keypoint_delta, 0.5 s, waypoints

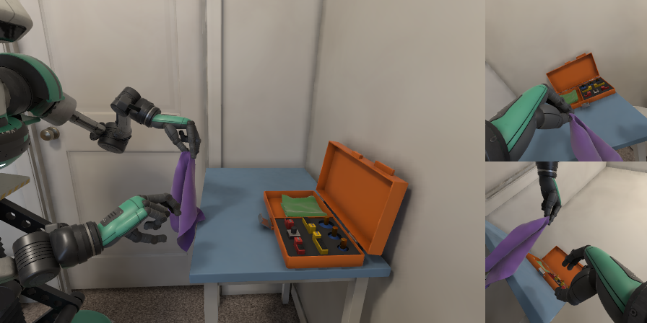R -152 307 498, 67 57 48, 36 -81 45, 45, tips 15 17 125, 23 77 125, 6 77 126, -10 40 66, -21 39 59. L -133 210 692, 40 89 -20, -91 37 -17, 0, tips 15 -42 125, 24 -51 126, 6 -48 126, -10 -43 56, -22 -42 51. Base. Camera 1175, 1 31 95, 100 -3 0

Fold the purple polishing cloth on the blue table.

R486532503508488509505491498t500500500i500500500m500500500r500500500l500500500 L550513505t501486495i498507498m499506497r500500500l501501500 B500500500
